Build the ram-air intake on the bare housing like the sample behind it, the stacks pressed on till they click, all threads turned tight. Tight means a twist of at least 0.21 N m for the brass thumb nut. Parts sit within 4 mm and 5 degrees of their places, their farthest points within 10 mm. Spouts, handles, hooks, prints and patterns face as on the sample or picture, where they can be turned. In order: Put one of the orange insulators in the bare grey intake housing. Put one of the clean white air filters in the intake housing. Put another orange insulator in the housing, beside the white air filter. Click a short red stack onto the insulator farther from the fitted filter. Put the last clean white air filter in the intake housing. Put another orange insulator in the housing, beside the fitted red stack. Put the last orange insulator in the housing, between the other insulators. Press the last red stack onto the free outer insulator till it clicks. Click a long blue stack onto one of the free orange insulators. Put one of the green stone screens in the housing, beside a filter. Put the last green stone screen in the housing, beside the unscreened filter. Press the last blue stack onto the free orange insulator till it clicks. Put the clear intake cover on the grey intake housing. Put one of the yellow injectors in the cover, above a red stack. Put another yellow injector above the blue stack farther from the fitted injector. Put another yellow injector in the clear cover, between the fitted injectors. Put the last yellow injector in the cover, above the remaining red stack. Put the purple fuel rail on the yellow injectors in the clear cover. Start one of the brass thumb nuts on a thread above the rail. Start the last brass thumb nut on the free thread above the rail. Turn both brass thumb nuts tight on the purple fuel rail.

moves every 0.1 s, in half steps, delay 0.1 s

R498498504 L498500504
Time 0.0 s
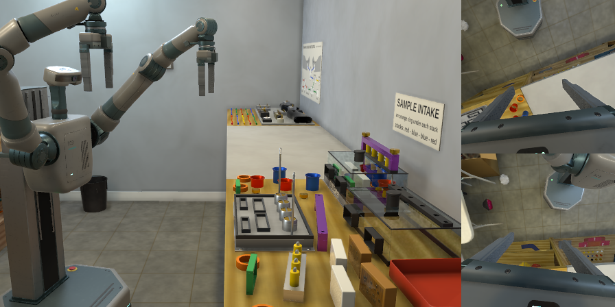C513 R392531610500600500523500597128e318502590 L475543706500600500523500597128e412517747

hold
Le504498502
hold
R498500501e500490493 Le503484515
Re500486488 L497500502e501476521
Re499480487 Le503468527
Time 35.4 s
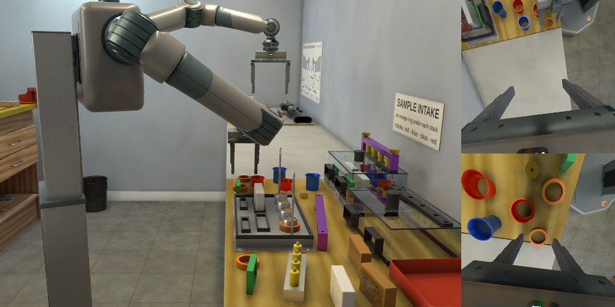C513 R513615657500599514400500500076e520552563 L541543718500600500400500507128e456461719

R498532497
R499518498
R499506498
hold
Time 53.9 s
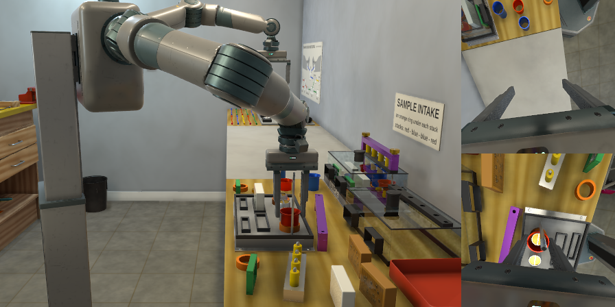C513 R538606519501600500400501501066e500511448 L542543717500600500400500507128e457461719

hold
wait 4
R495498503
R495498503499500503500
hold
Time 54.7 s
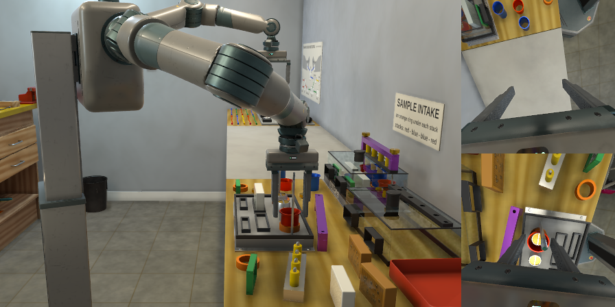C513 R538606520501600500400501501066e500511448 L542543717500600500400500507128e457461719

hold
hold
hold
R497482499
R497466495
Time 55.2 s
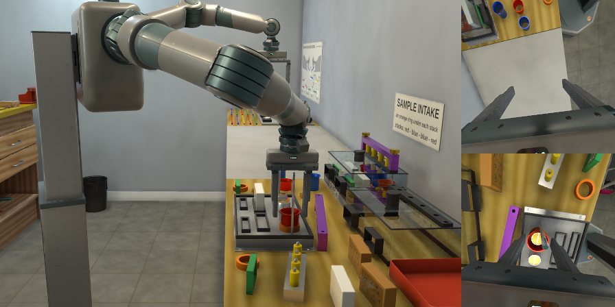C513 R537606520499600499400499501066e501511448 L542543717500600500400500507128e457461719

R502444470
R508434435
R516448392
R522470360502502499500
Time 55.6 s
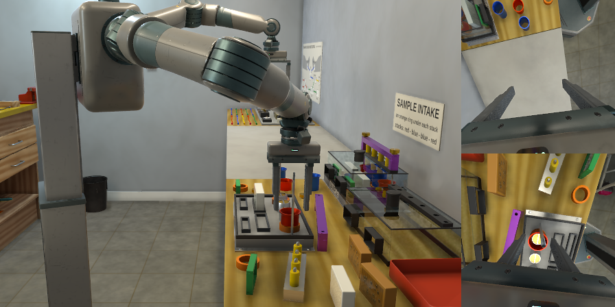C513 R538599516500600499400500500066e498507445 L542543717500600500400500507128e457461719

R527490338
R528498330
R529502327499502498500
R529504327
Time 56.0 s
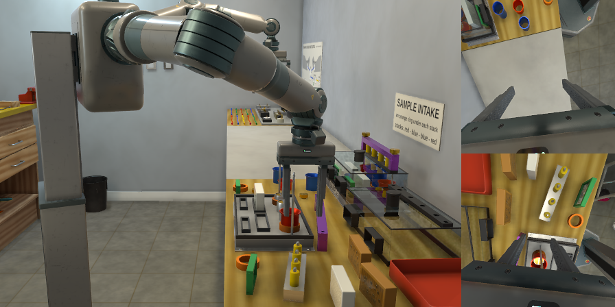C513 R542596492500600500400500501066e486496437 L542543717500600500400500507128e457461719

R529504327499502498500
R529506327
R528510330499502498500
R528514340
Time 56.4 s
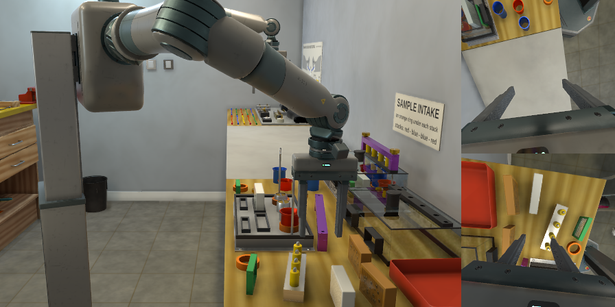C513 R547597465500600501400500502066e479489433 L542543717500600500400500507128e457461719

R521516370
R514514408
R507510448
hold
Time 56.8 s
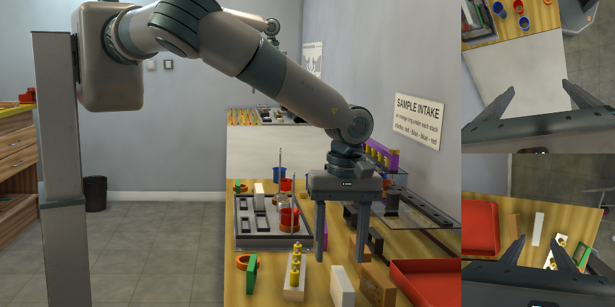C513 R551600442500600501400500503066e478488433 L542543717500600500400500507128e457461719

hold
hold
hold
R497510499500502500480
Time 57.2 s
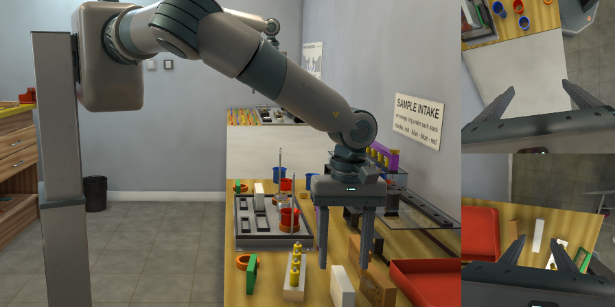C513 R552601439500600500400500503066e479489433 L542543717500600500400500507128e457461719

R499524498
R499540498
R499548498
R499548498
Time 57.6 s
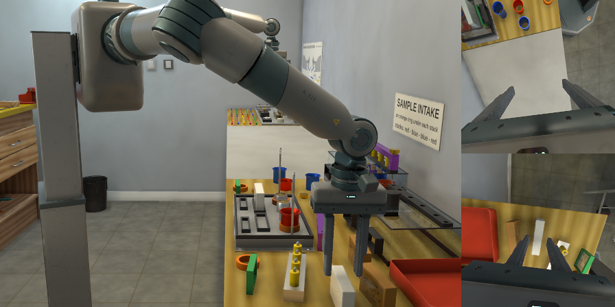C513 R552605439500600500400500504046e480490434 L542543717500600500400500507128e457461719

R497542499
R497528502
hold
hold
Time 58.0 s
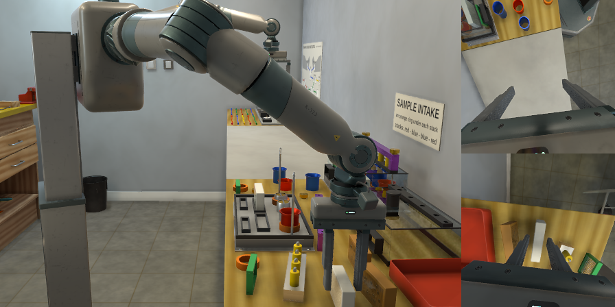C513 R552612439500600500400500504046e482494435 L542543717500600500400500507128e457461719

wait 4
R498496501
hold
hold
R498496501500500500471
hold
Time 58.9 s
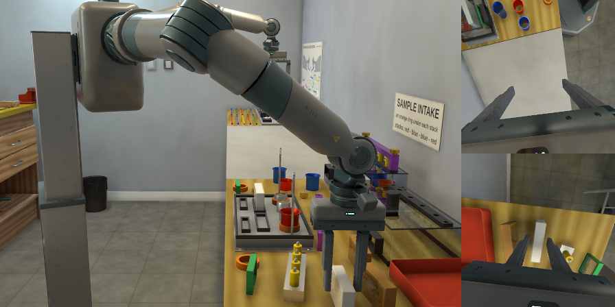C513 R552612439500600500400500504046e483494435 L542543717500600500400500507128e457461719

hold
hold
R498498501
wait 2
R497480502
R494458506
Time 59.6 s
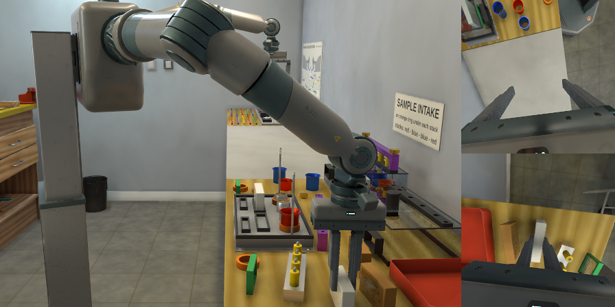C513 R552612439500600500400500504023e483494435 L542543717500600500400500507128e457461719

R482422516
R466392532e451446479
R444382560500498500500e437442476
R425392586e431440478
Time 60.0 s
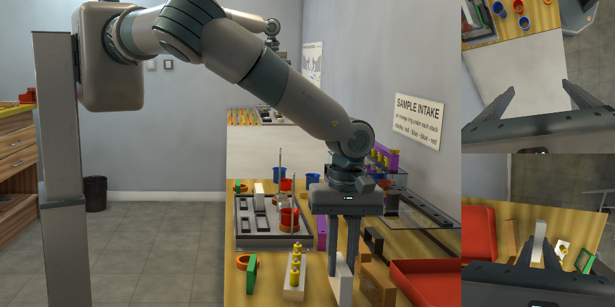C513 R550603441500600500400500504023e478488433 L542543717500600500400500507128e457461719

R411416609
R405440625501498502500
R409464639
R414482651
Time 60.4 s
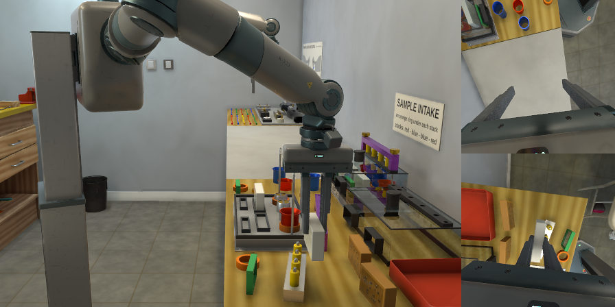C513 R538588456501600499400501503023e468479430 L541543717500600500400500507128e457461719

R422496657
R431504663501498502500
R442512665
R453516668
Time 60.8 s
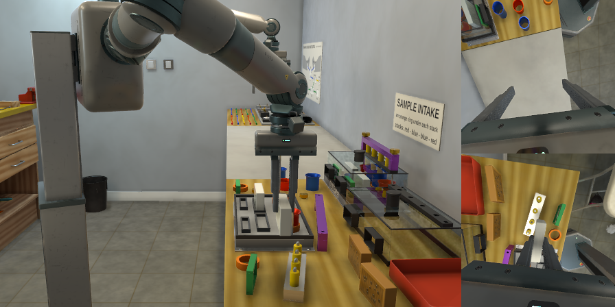C513 R526586480500600499400500502023e470479430 L542543717500600500400500507128e457461719

R466522669503498501500
R477526667
R488534662
R494542649e614620581
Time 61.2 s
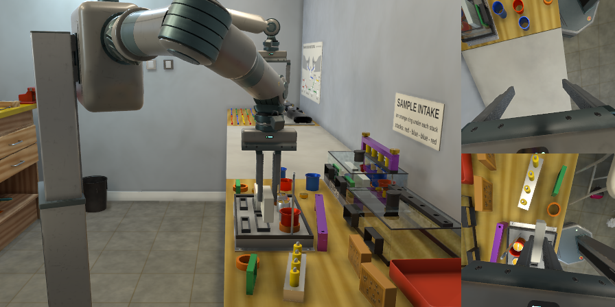C513 R521590507500600500400500501023e484493436 L542543717500600500400500507128e457461719

R498546615
R498542578
R497528540
R497514518
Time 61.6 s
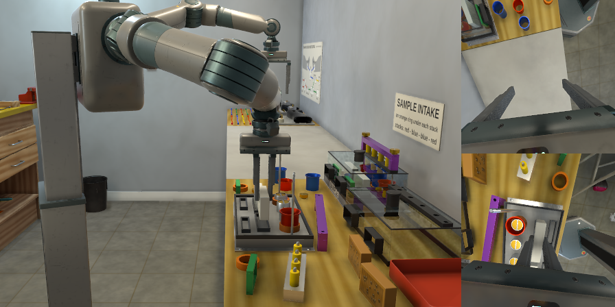C513 R520597527499600500400499501023e499510446 L542543717500600500400500507128e457461719

hold
hold
hold
hold
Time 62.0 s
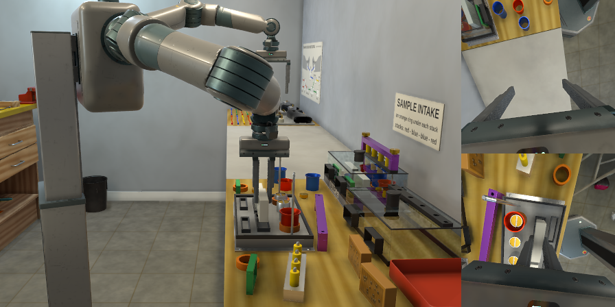C513 R520599529500600500400500501023e501512448 L542543717500600500400500507128e457461719

R496506498502498499500
R497514495503498498500
R497522495
R498524497
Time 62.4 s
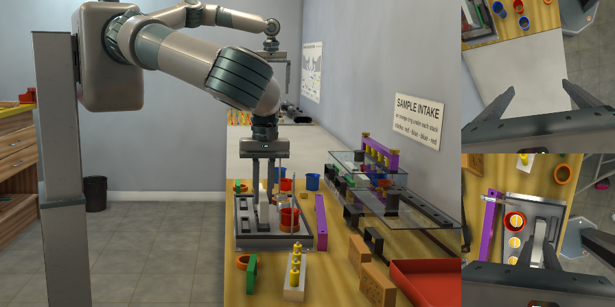C513 R520600529500600501400500500023e500512448 L542543717500600500400500507128e457461719

R497524499
R498520501
R498514501
hold
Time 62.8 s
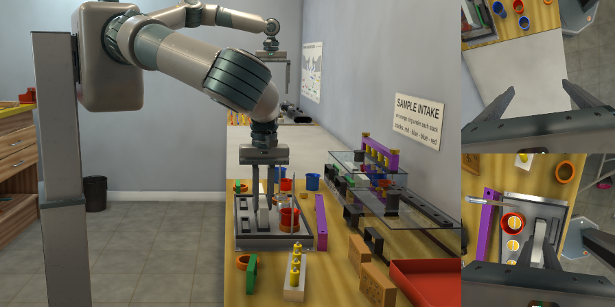C513 R520604528500600502400500500023e500513448 L542543717500600500400500507128e457461719

hold
R497502499
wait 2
R497498499500500500500
hold
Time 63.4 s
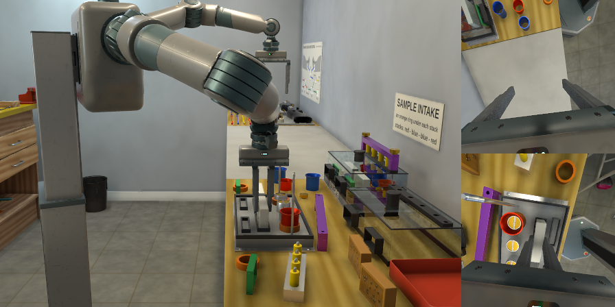C513 R520605528500600501400500500023e500514448 L542543717500600500400500507128e457461719

hold
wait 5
R498498501500500500513
hold
hold
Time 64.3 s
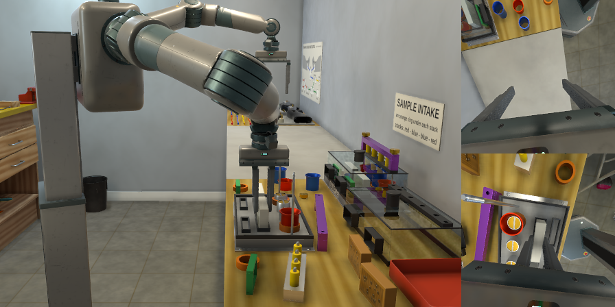C513 R520605528500600501400500500036e500514448 L542543717500600500400500507128e457461719

hold
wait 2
R497480502502500499534
R495456496
R491424475
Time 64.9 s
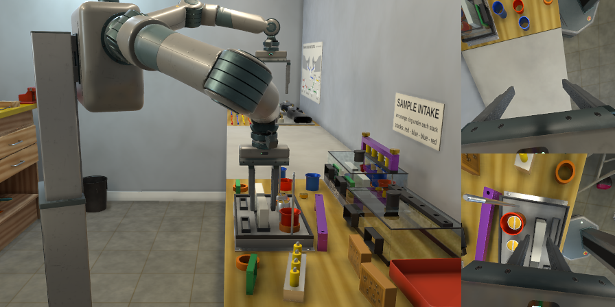C513 R520604528500600502400500500059e500514448 L542543717500600500400500507128e457461719

R483406444
R471434400498500501500
R462478363
R457524340
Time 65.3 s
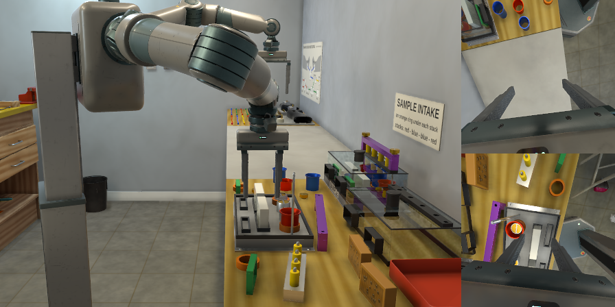C513 R518592518501600502400501500070e493503441 L542543717500600500400500507128e457461719

R457552333497500499500
R458574339
R462586356497500499500
R471584392
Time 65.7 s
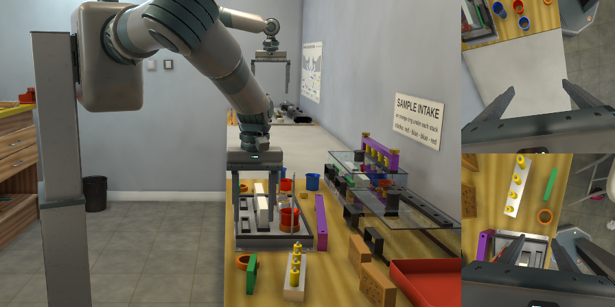C513 R511601493500600501400500500070e477486432 L541543717500600500400500507128e457461719

R479570430
R489546464497500499500
hold
hold
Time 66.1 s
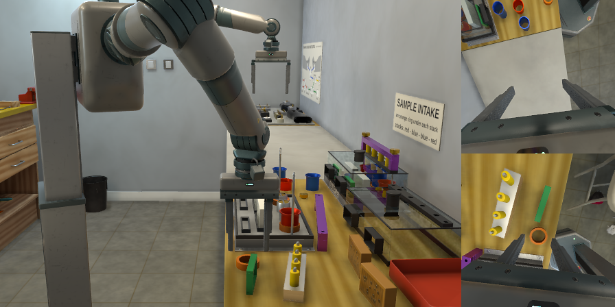C513 R509612481500600500400500500070e474484432 L542543717500600500400500507128e457461719

hold
hold
R497514502500500500506
R497530502
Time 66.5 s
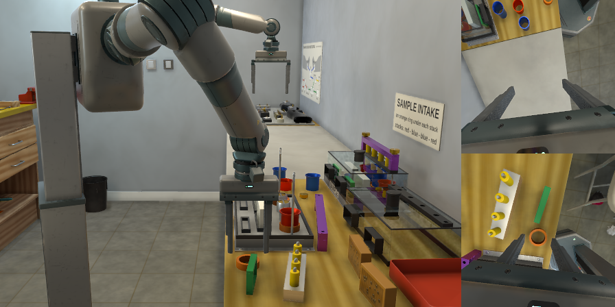C513 R508613481500600500400500500074e475484432 L542543717500600500400500507128e457461719

R497544502
R497546499
R498532501
hold
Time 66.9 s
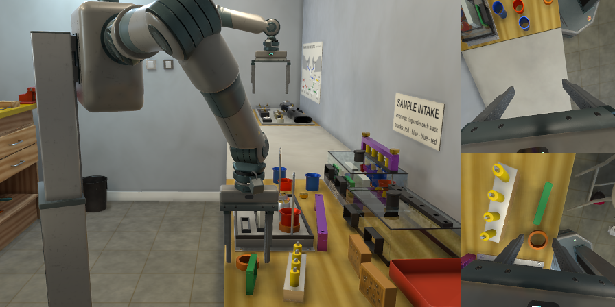C513 R508619481500600500400500500076e477488432 L542543717500600500400500507128e457461719

R497504502
hold
hold
hold
R497498499500500500460
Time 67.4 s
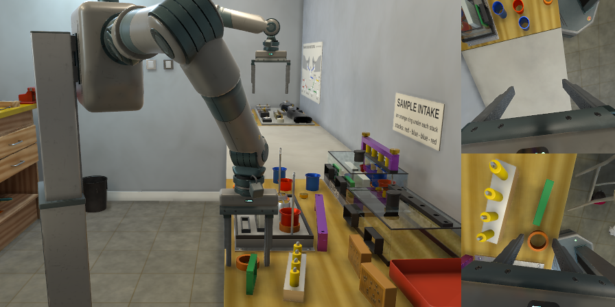C513 R508621481500600500400500500076e478490433 L542543717500600500400500507128e457461719

R497498499500500500460
R497498499500500500460
R498498501500500500490
R498498501500500500490
R498498501500500500490
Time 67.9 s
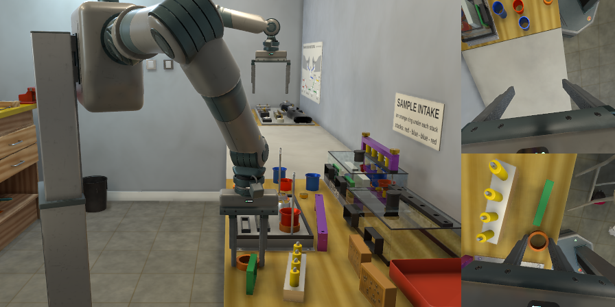C513 R508621481500600500400500500053e478490433 L542543717500600500400500507128e457461719

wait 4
R497480502
R497456509
R493420530
R492390558e473472491
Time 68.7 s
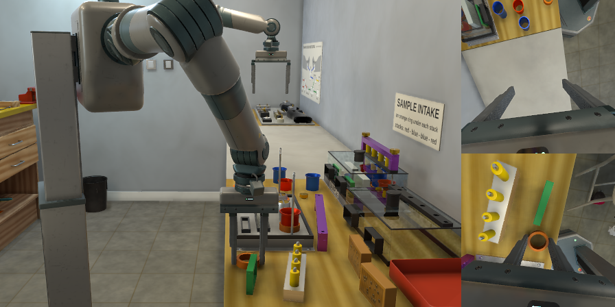C513 R508619481500600500400500500053e477488433 L542543717500600500400500507128e457461719

R495380591e487492494
R500384619e516518506
R513398639e553552520
R529414648
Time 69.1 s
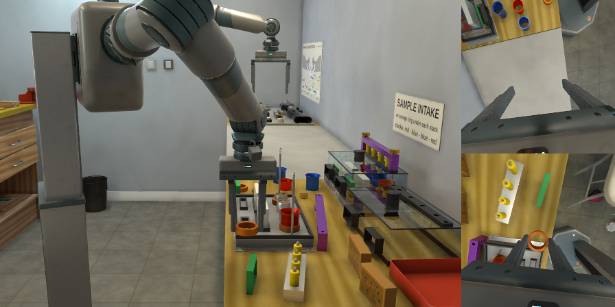C513 R508599496500600500400500500053e477487432 L541543717500600500400500507128e457461719

R552428652
R574444648
R596468638
R612494626e625600605
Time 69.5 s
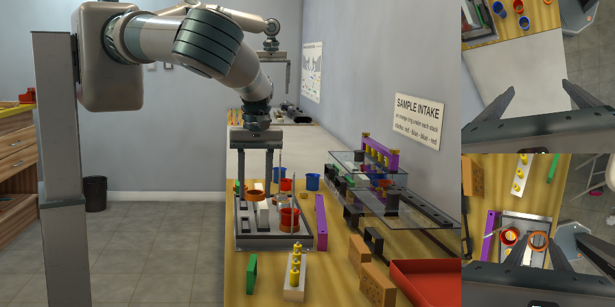C513 R516589516500600500400500500053e490499439 L542543717500600500400500507128e457461719

R608538602e603590600
R595574577e576578584
R562586545e545562559
R534578523e523544535
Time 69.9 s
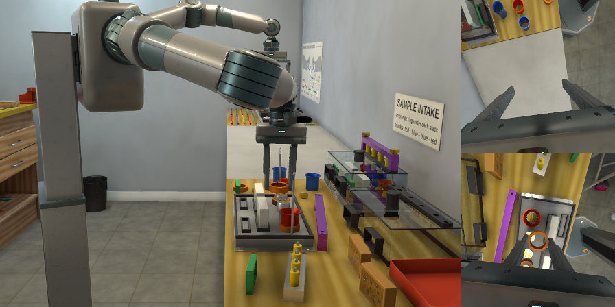C513 R533593534499600500400499500053e507514454 L542543717500600500400500507128e457461719

R513552509
hold
hold
hold
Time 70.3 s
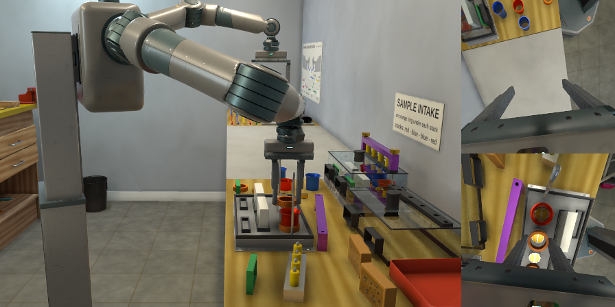C513 R538603537500600500400500500053e509519458 L542543717500600500400500507128e457461719

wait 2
R497498499
hold
R496498498
R496498498
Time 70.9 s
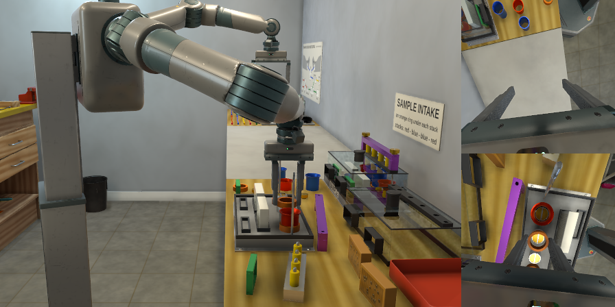C513 R538603537500600500400500500053e509519458 L542543717500600500400500507128e457461719

hold
hold
hold
R498506501
R498514501499500498500
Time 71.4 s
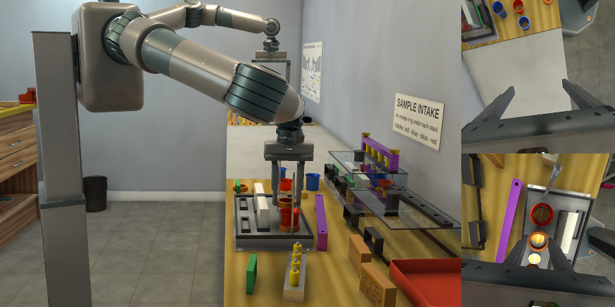C513 R537604536500600500400500500053e509519458 L542543717500600500400500507128e457461719

R498522501
R498526501
R498530501
R498534501
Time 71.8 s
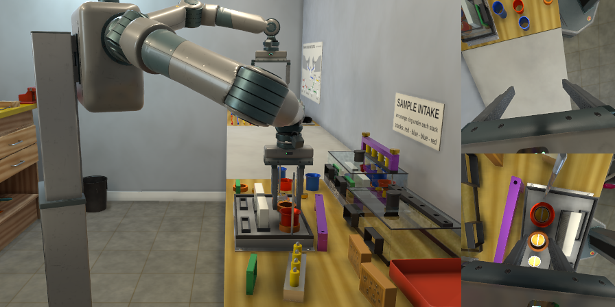C513 R538607536500600500400500500053e509521458 L542543717500600500400500507128e457461719

R497536499
R497534499
R497522499
hold
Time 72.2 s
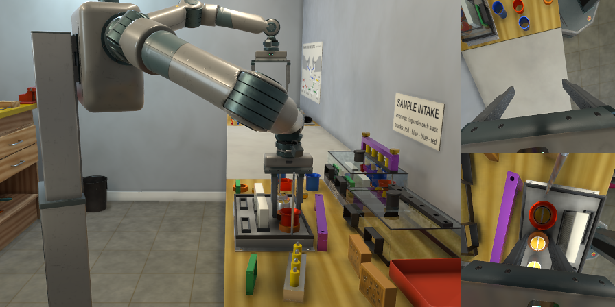C513 R538613536500600500400500500053e509523459 L542543717500600500400500507128e457461719

hold
hold
hold
R498500501500500500511
hold
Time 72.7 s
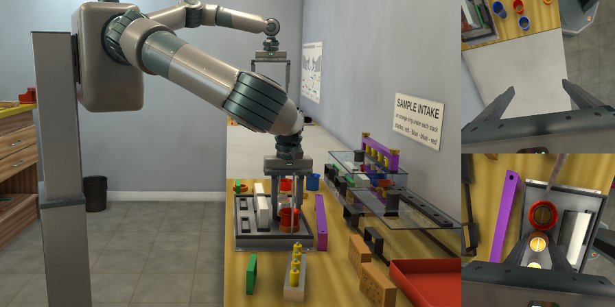C513 R538614536500600500400500500053e509524459 L542543717500600500400500507128e457461719

hold
hold
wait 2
R497480499
R497456502
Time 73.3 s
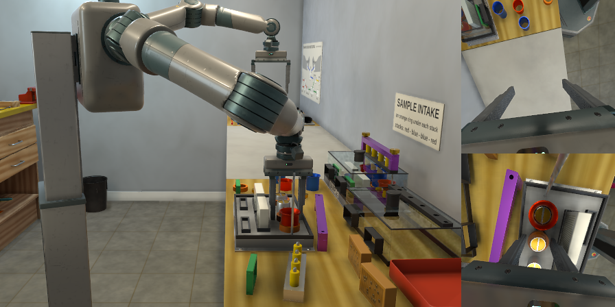C513 R538614536500600500400500500064e509524459 L542543717500600500400500507128e457461719

R500416514
R500386533500498500500
R503388574500494500500
R502408618500492500500
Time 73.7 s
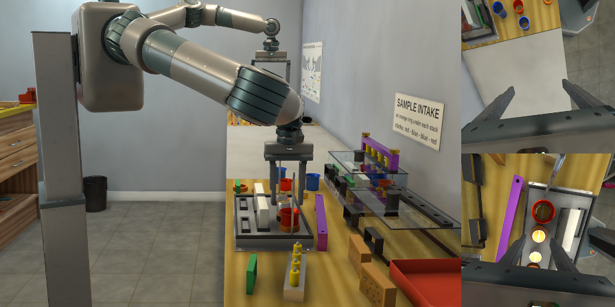C513 R538601539500600500400500500064e510521459 L542543717500600500400500507128e457461719

R497440651500488500500
R490466670500488500500e588542652
R479486675500486500500
R468496675500486500500
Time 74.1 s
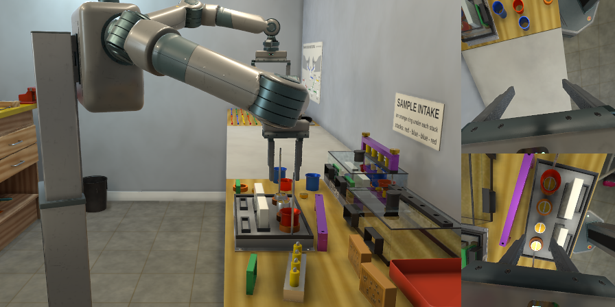C513 R538592566500600500400500493064e525526482 L542543717500600500400500507128e457461719

R454502672500486500500
R443506670500486500500
R431514666500486500500
R423520661502486499500
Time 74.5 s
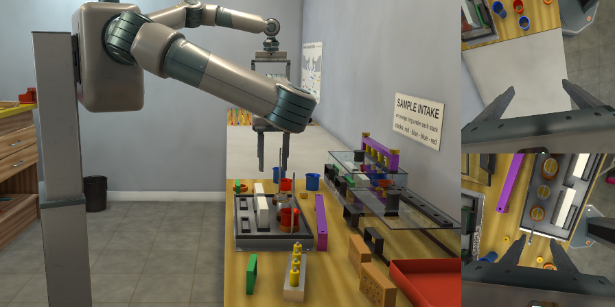C513 R531593590500600499401500486064e532532502 L542543717500600500400500507128e457461719

R411530654502486499500
R405542644502486499500
R406562627502488499500
R413580606502490499500
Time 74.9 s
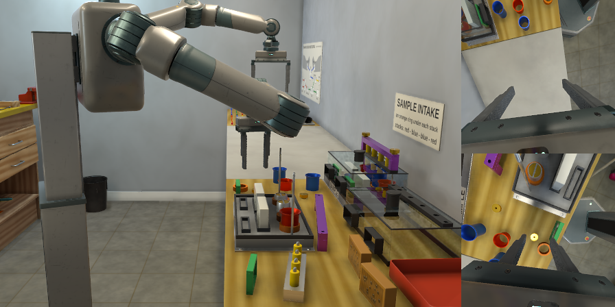C513 R516600617500600499403500478064e532541534 L542543718500600500400500507128e456461719

R437582572
R459570540
R482544516502498499500
R491524504
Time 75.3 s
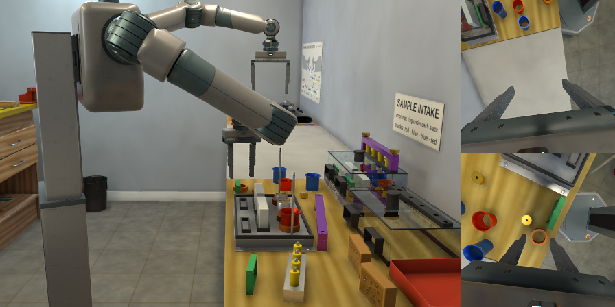C513 R508611626500600499403500475064e528548544 L541543718500600500400500507128e456461719

R497508499
hold
hold
hold
hold
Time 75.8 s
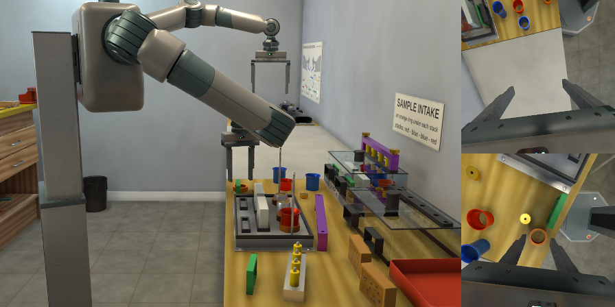C513 R508613627501600500403501475064e527549544 L541543718500600500400500507128e456461719

hold
R501498497
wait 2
R500514496501500502512
R500530496
R500542496
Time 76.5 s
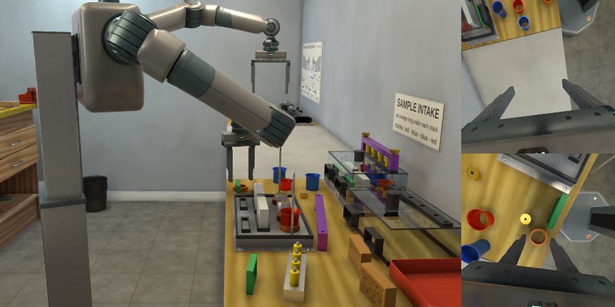C513 R508613627501600500403501475065e527549544 L542543718500600500400500507128e456461719

R500544496500500500500
R501532497
R499518498
hold
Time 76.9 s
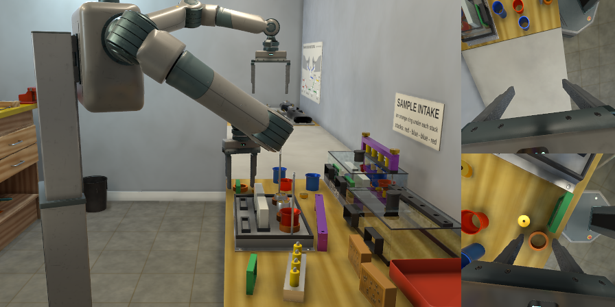C513 R509620626500600500403500475076e525552543 L542543718500600500400500507128e456461719

hold
hold
hold
R498498497500500500460
R499498498500500500460
